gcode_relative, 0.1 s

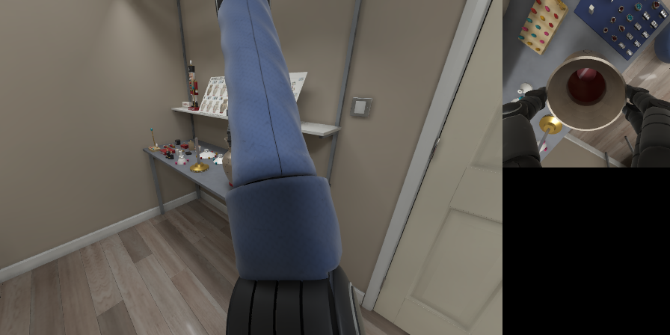R 464 -1034 1023, 1 0 -100, -13 99 0, 120, tips 0 -75 177, 15 68 178, -15 67 178. Base. Head -72 22. Camera 82 -98 1284, 28 -88 -39, -95 -31 0

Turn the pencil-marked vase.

G91 G1 X-0.5 Y0.4 Z-1.0 A0.0 B0.0 C0.0 S105.4
